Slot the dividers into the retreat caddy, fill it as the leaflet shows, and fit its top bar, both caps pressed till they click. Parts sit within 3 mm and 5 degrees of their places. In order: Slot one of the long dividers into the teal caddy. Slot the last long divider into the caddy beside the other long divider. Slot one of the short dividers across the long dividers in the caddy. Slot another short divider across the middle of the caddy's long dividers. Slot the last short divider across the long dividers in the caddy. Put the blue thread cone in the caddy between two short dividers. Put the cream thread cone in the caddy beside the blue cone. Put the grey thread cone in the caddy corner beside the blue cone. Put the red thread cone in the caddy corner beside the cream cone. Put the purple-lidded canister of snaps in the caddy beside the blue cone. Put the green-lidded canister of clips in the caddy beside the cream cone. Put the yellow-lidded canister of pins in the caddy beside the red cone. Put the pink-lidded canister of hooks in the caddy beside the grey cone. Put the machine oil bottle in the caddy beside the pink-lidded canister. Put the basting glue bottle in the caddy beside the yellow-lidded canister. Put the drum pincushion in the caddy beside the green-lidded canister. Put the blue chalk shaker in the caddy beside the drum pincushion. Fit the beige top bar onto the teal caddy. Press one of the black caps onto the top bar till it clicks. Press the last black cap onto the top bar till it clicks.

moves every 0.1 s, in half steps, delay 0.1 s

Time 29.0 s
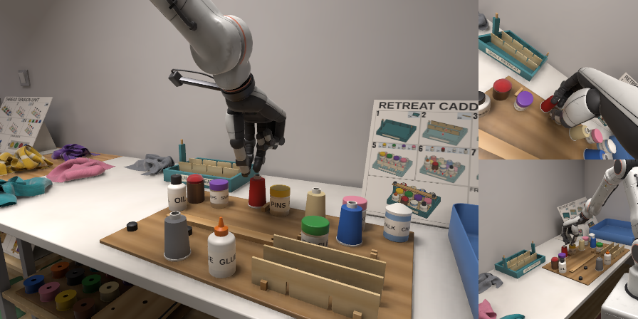C514 R505545418503600508549492587014t521549676i533584678m509584678r486557594l469556585e417422348

R534506394497502501500
R535506397
R535508397
R535508397498502499500
R535506397
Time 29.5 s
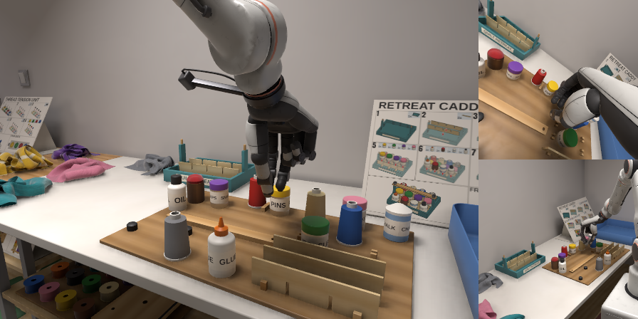C514 R516548386503600507550492587014t521549676i533584678m509584678r486557594l470556585e422423336

R535504397
R534506394496502500500
R533506396
R533506401
R534506399
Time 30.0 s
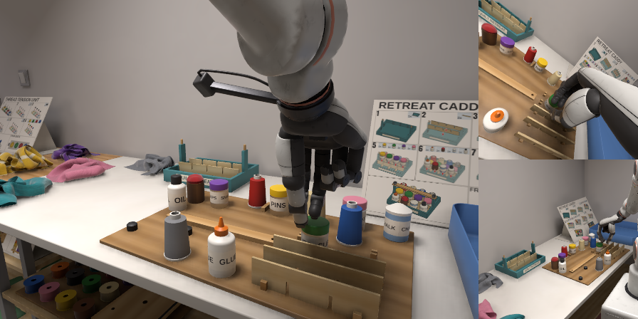C514 R524549361503600506551493586014t521549676i533584678m509584678r486557594l470556585e427426327

R531506404
R530504412498502499500
R522502433
R514502456
R505500480
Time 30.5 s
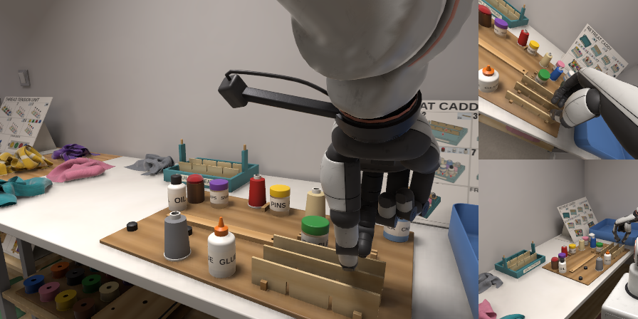C514 R533551335503600506551493586014t521549676i533584678m509584678r486557594l470556585e434433317

hold
R499498502
hold
R497500501
R497510501
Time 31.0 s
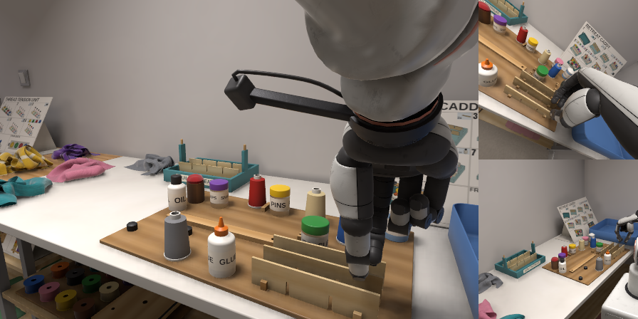C514 R534551333503600505551494586014t521549676i533584678m509584678r486557594l470556585e434433316

R497520501
R497534501
R497544503
R497538501
R497524501t500502500i500498500m500497500
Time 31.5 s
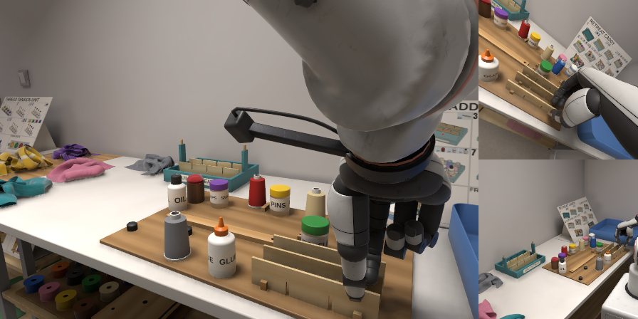C514 R534560334503600505551494586014t521549676i533584678m509584678r486557594l470556585e438437316

R498512499t500504500i500496500m500495500
Ri500496500m500495500
R498502499t500504500i500496500m500495500
Rt500504500i500496500m500495500
Ri500495500m500495500
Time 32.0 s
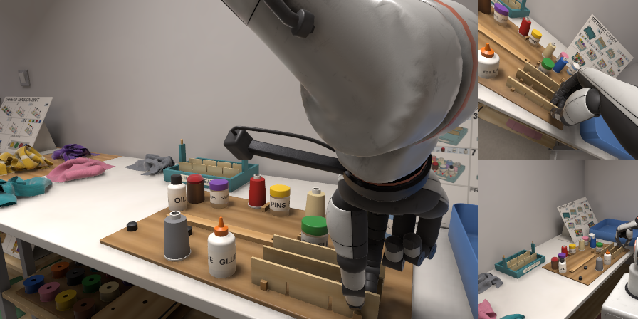C514 R534562334504600505551494586003t521554677i533578678m509577678r486557594l470556585e438438315

Rt500499500i500495500m499500500
Rt501508498i499497499m499496498r500501499l500500499
Rt502518494i498494497m499492496r500500496l500500496
Rt503526490i497491495m499489494l501500496
Ri498490495m499489494r500500496l501501496
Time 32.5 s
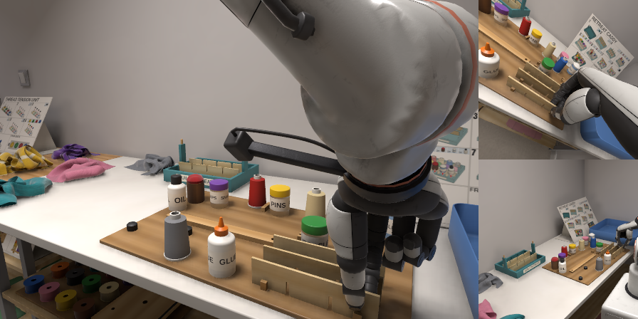C514 R534562334504600505551494586000t521556676i533576678m509576678r486557590l470556581e438438316

Ri498488495m499488494r500500496l501501496
R499494502r500500496
R499482502r500501496l500501497
R498468499r500501496l500501497
R498452499
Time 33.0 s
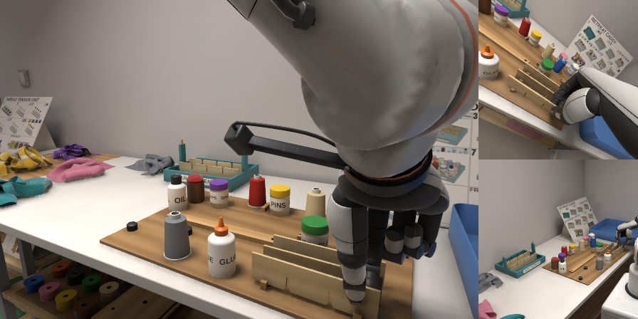C514 R534559334504600505551493586000t522557676i534576678m509576678r486557584l470558576e437436316

R498448499r499501496l500501497
R499456502
R497472501
Rt502523491r500502499l500501499
R498494499
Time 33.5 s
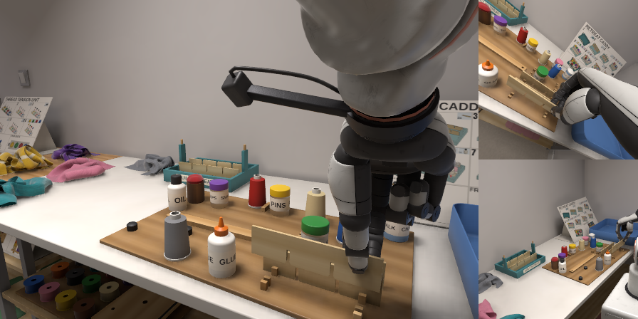C514 R534550334504600505551494586000t522557676i534576678m509576678r486559580l469559573e433432317

hold
Rr499502499
R499500502
hold
R497492503
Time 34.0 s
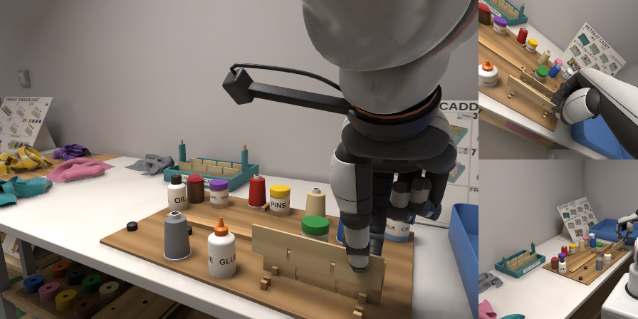C514 R534550334504600505551494586000t522557676i534576678m509576678r485561579l469560572e433433317

R495476506
R489462519500502500500
R474454545500506500500
R463458571500512500500
R455470587499518502500
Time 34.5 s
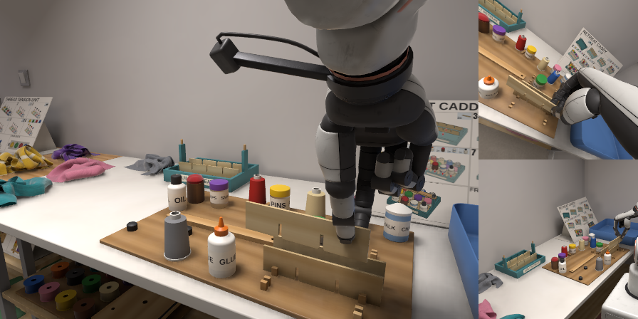C514 R529541343504600505556493583000t522557676i534576678m509576678r485561579l469560572e425425321

R452484594499522502500
R451492596498526504500
R451496596498528504500
R450498598497528503500
R454500589496526505500
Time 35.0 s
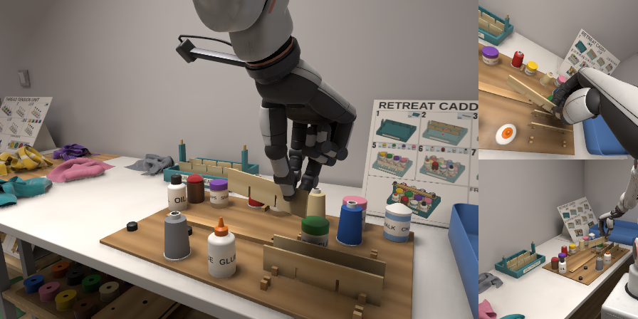C514 R516539369501600502575497566000t522557676i534576677m509576678r485561579l469560572e410416332

R463498575497522503500
R469498563497520503500
R472498555497518503500
R474498552498516504500
R476498546499514502500
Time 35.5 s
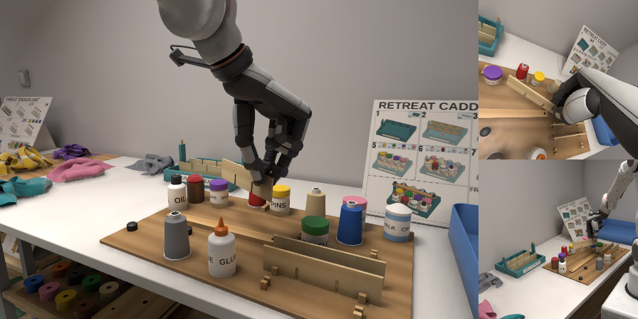C514 R508540386498600499586502551000t522557676i534576678m509576678r485561579l469560572e404414339

R478498543497512501500
R478498543497512501500
R479498541497512501500
R478500543497514501500
R477500545497514501500
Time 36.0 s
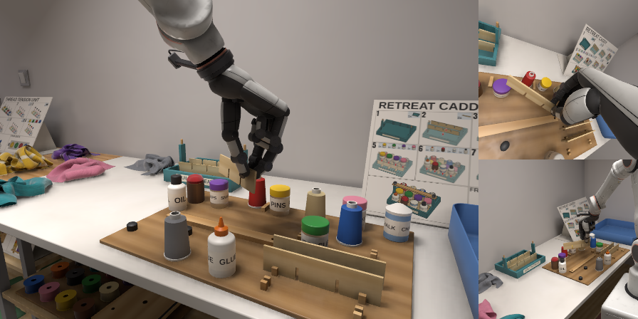C514 R502540398497600497591504541000t522557676i534576678m509576678r485561579l469560572e401414343

R477500545497514501500
R476498546497514501500
R468500560496518500500
R461500575495524497500
R458500586495526496500
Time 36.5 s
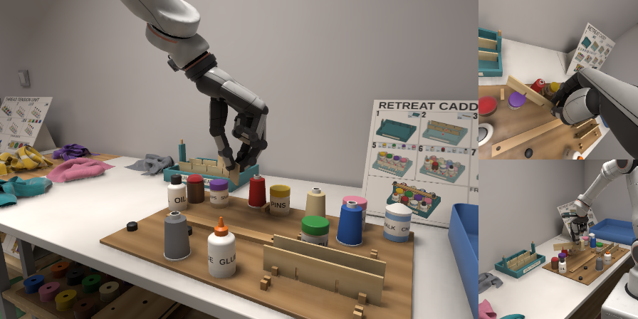C514 R495540411496600494596506527000t522557676i534576678m509576678r485561579l469560572e400414348

R453498591495528496500
R448500597497530497500
R449502595498530495500
R450502594501528494500
R451502596501528494500
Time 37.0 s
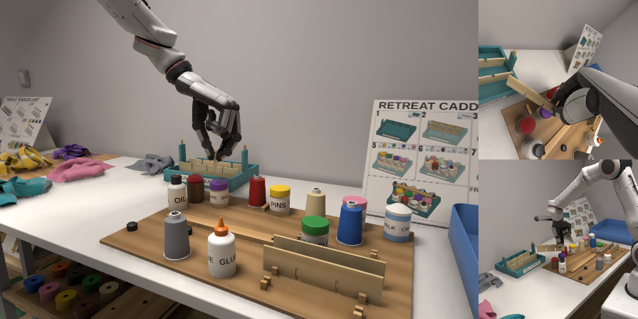C514 R481540439499600492600500497000t522557676i534576678m509576678r485561579l469560572e399421367

R452500594503528495500
R449502595504530495500
R451502592504530495500
R450502594504528495500
R453504593503526497500
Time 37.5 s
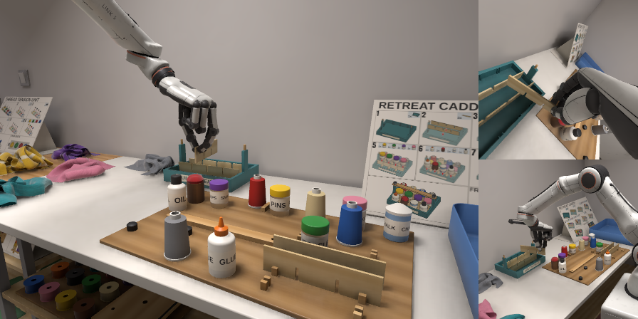C514 R468541465504600495595495468000t522557676i534576678m509576678r485561579l469560572e397435387

R453508593504524500500
R457516588504518500500
R459522583503512499500
R470528561
R483532536
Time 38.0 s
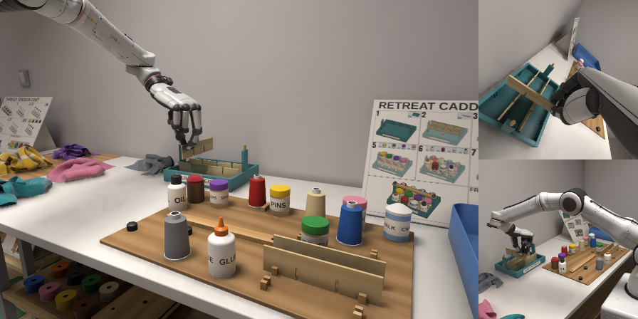C514 R457544487505600496588494453000t522557676i534576678m509576678r485561579l469560572e395453403

R496522514504500502500
R501508503
hold
R502498496
hold
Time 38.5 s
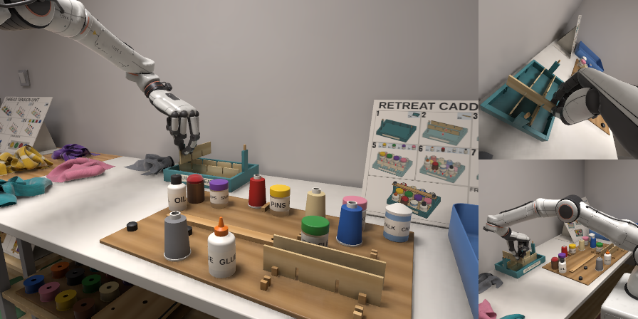C514 R456549490504600497588495453000t522557676i534576678m509576678r485561579l469560572e394460407

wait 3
R502498496
hold
R502498496
hold
hold
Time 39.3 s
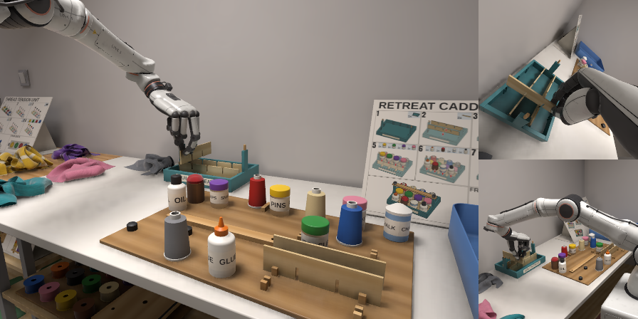C514 R456549490504600497588495453000t522557676i534576678m509576678r485561579l469560572e394460406

R501506498501500498500
R501516498504500495500
R501518498
R501512498
R499512497503498499500
R500510496
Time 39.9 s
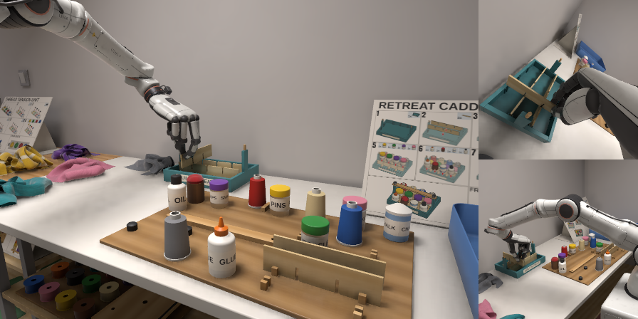C514 R457553490506600499588494453000t522557676i534576678m509576678r485561579l469560572e394460406

hold
R501500498
hold
hold
R499500497
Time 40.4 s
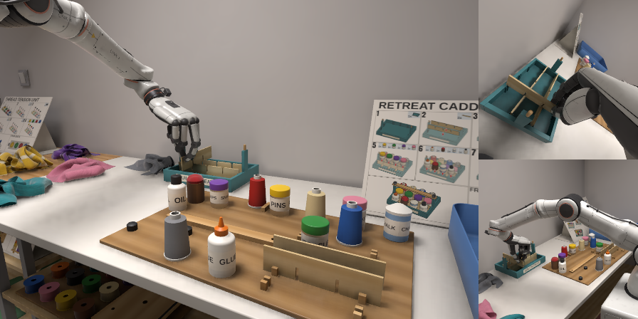C514 R457554490507600500589494454000t522557676i534576678m509576678r485561579l469560572e394459406

R499504497
R498506495
R497504492
hold
R499502497499500502500
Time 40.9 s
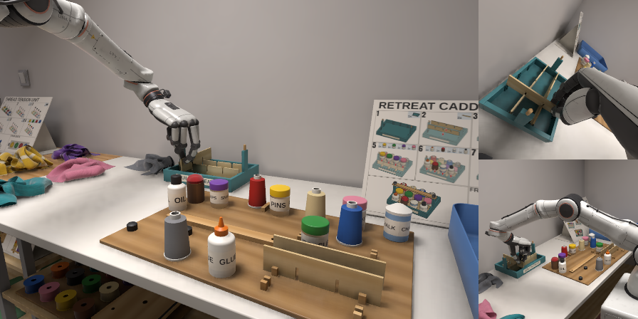C514 R456555490507600500588494454000t522557676i534576678m509576678r485561579l469560572e394459406

R501506498497500503500
R501510498
R501512498497502501500
R501516498
R501520498497500501500
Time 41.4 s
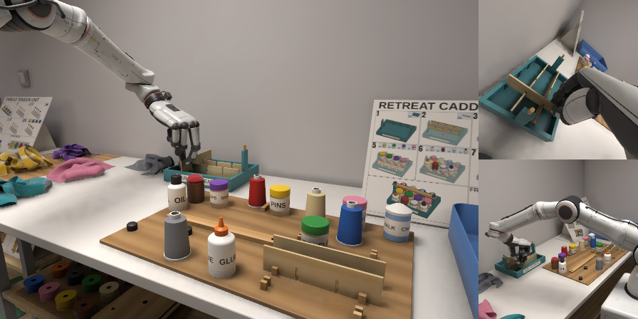C514 R456557490505600498588494453000t522557676i534576678m509576678r485561579l469560572e394462407

R501520498
R501516498499500502500
R501512498
hold
hold
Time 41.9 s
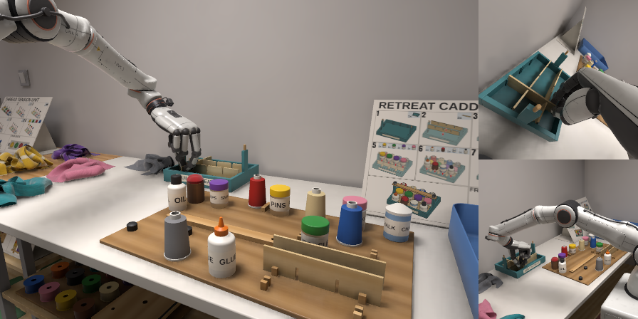C514 R456562490504600496588494453000t522557676i534576678m509576678r485561579l469560572e395466409

hold
R501484498
R501468498
R501452498
R499448497
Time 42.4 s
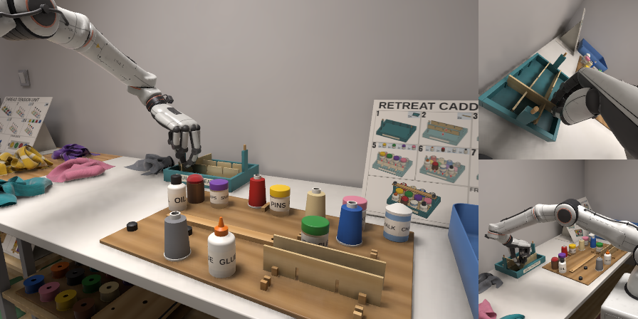C514 R457558490504600496588495453000t522557676i534576678m509576678r485561579l469560572e395465408

R499456497
R501464498
R501478498i497487495
hold
hold
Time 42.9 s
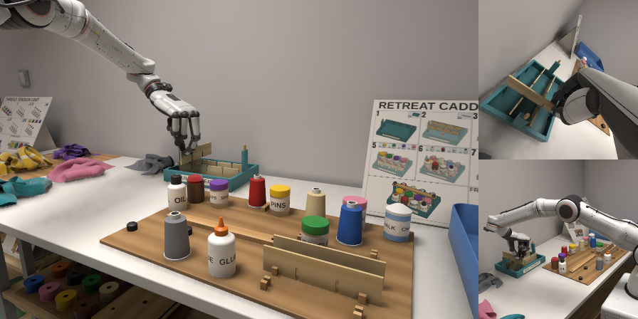C514 R456549490504600497588495453000t522557676i534576678m509576678r485561579l469560572e394460407

hold
R501506498503500497500
R499512497504502495500
R499514497503502497500
R501512498
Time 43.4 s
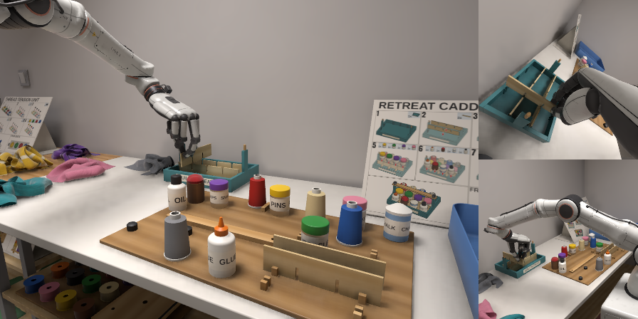C514 R456551490506600498588494453000t522556676i534576678m509576678r485561579l469560572e394460406

R500512496503500499500
R499510497
hold
hold
hold
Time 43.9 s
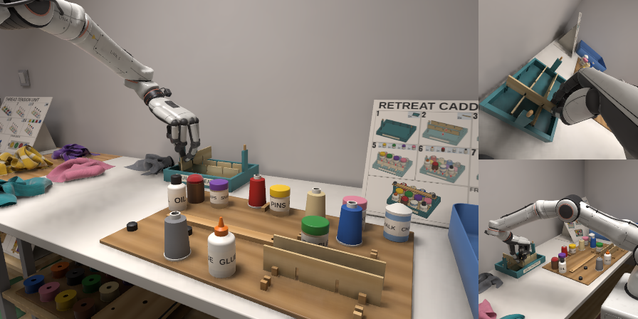C514 R456554490507600499588494453000t522556676i534576678m509576678r485561579l469560572e394460407

R502500496
R502504496
R498504495
R497504492
hold
R499502497499500502500
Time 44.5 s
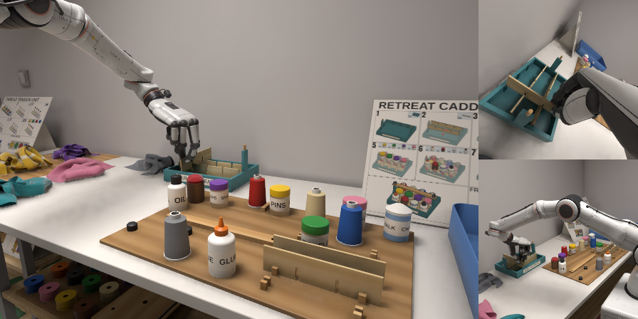C514 R456555489507600500588494453000t522556676i534576678m509576678r485561579l469560572e394460406

R501506498497500503500
R501510498
R501514498497500501500
R501518498
R501520498497500501500
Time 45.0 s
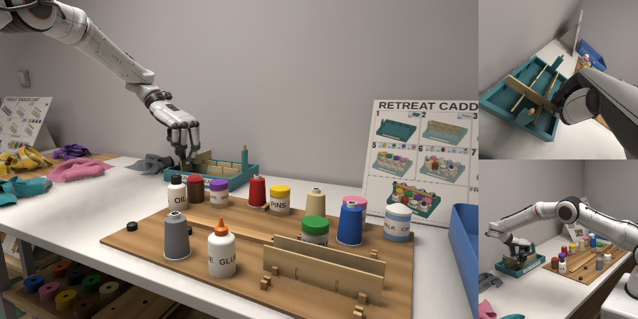C514 R456558490506600497588494453000t522556676i534576678m509576678r485561579l469560572e395463408

R501518498
R501516498
R501512498499500502500
R501504498
R501502498
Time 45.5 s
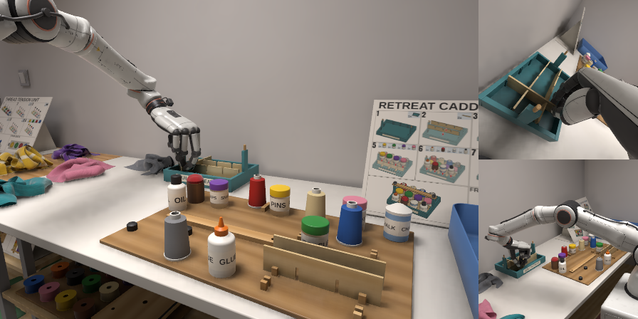C514 R457562490504600496588494453000t522556676i534576678m509576678r485561579l469560572e395467409

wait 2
R499500497t501517494i497490496m499491496
R499502497t500506498i499497499m500497499
Rt500499500i500501500m500501500
Rt500499500m500501500
R501500498t500498500i500502500m500502500
R501494498t500498500i500502500m500502500
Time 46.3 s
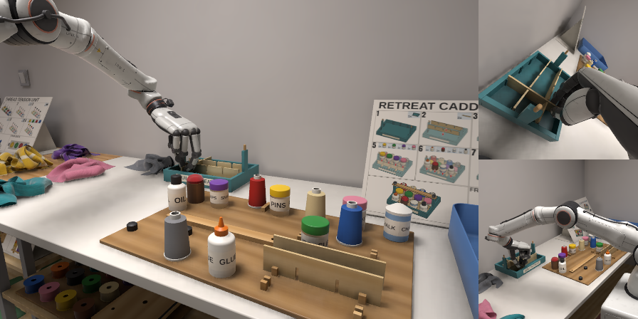C514 R456562490504600496588494453002t521554676i534577678m509577678r485561579l469560572e395467409

R501476498t500495500i500506500m500507500r500499502l500499502
R503458493t500497500i500503500m500504500
R516444470500496500500t500497500i500504500m500504500r500497509l501496505
R531442444500494500500r500499506l502496506
R543454421500488500500r500499504l501498507
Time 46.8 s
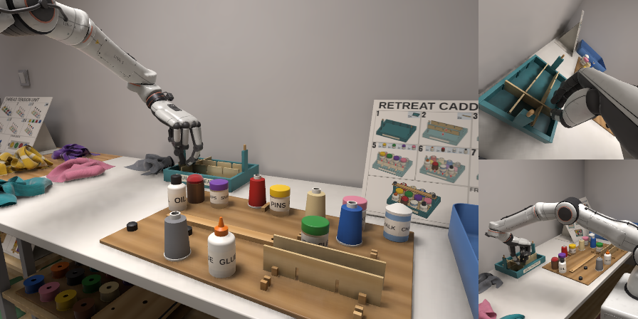C514 R458555488505600496589494454012t521550676i534582678m509583678r486559583l468558575e395460406

R549472408499480502500r500500503l501500505
R554486402497474501500l500501504
R556492398497470503500r500500503l501500503
R553496401496468505500r500500503
R552496403496468505500r500500503
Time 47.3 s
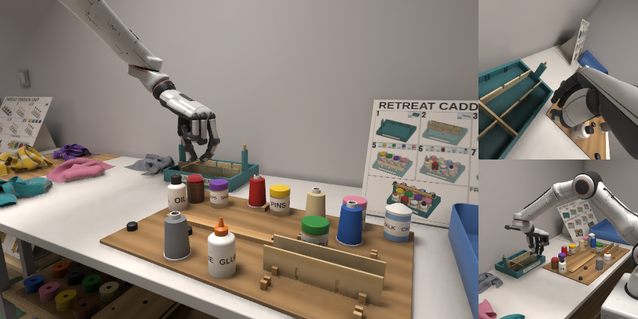C514 R473548461503600496597496476014t521549676i534584678m509584678r486558591l470555584e399432383

R555496400496468505500r500499502
R556496398497468505500r500499502
R554498402497468507500
R554496404499470506500
R554496402501470507500
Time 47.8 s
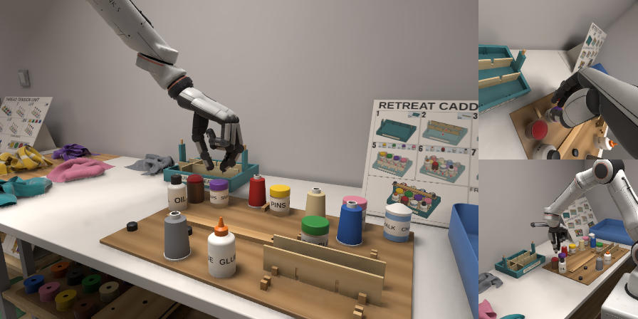C514 R486548437499600493600501505014t521549676i534584678m509584678r486557594l470555585e403423368

R554496404502470505500
R548496414503472503500
R538496427504478502500
R534496436504480502500
R529498447504484502500
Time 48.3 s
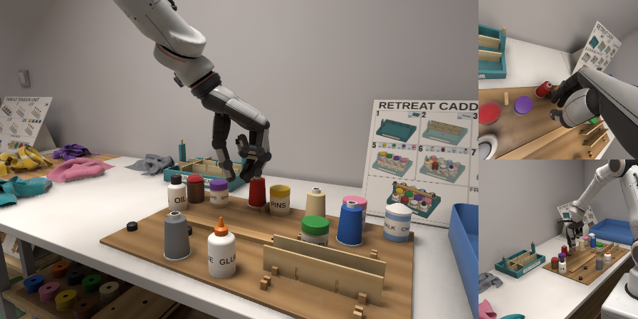C514 R499548414496600494595506531014t521549676i534584678m509584678r486557594l470555585e406418353

R525498456503486499500
R518498462503488499500
R517496464503490499500
R517498464502490501500
R518498462502488501500
